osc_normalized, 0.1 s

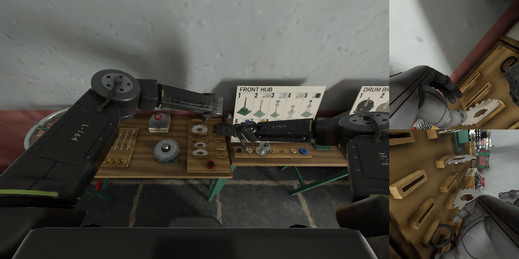R 565 -143 902, 66 0 -75, 2 100 2, 37, tips 13 6 104, 13 73 105, 6 37 62, -8 34 56, -18 33 50. L 573 -43 984, -2 19 -98, -100 -3 2, 18, tips 13 -24 105, 20 -54 105, 6 -55 105, -8 -34 55, -18 -32 50. Base. Head 0 52. Camera 130 -3 1475, 61 0 -79, 0 -100 0

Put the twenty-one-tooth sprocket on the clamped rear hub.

[0.006, 0.005, -0.019, 0.000, 0.000, 0.000, 0.09, 0.000, 0.000, 0.000, 0.000, 0.000, 0.000, 0.000, 0.000, 0.000, 0.000, 0.000, 0.000, 0.000, 0.000, 0.000, 0.002, 0.007, -0.061, 0.010, 0.003, -0.012, 0.55, 0.000, 0.000, 0.000, 0.000, 0.000, 0.000, 0.000, 0.000, 0.000, 0.000, 0.000, 0.000, 0.000, 0.000, 0.000, 0.000, 0.000, 0.000, 0.000, 0.000]
